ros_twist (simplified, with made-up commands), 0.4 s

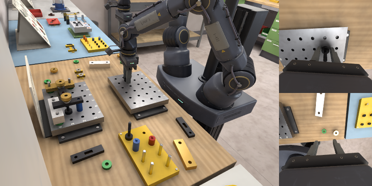R 285 -383 172, 0 0 -100, 0 -100 0, 50. L 380 -111 61, 0 1 -100, -13 -99 -1, 33. Base. Camera 733 600 540, -42 -70 -57, -88 46 8

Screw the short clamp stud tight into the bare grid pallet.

right_twist: {linear: {x: 0.000, y: 0.000, z: 0.000}, angular: {x: 0.00, y: 0.00, z: 0.00}}
right_gripper: {position: 0.050}
left_twist: {linear: {x: 0.001, y: 0.000, z: -0.001}, angular: {x: 0.01, y: -0.01, z: 2.02}}
left_gripper: {position: 0.033}
cmd_vel: {linear: {x: 0.000, y: 0.000}, angular: {z: 0.000}}
